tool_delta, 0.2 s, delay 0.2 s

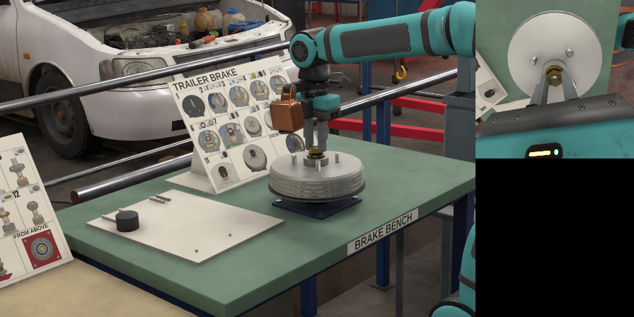R 151 524 1733, 0 100 0, 71 0 -70, 26. Camera 1466, -2 30 95, 100 5 0

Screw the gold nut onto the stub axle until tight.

R500499500500500625474
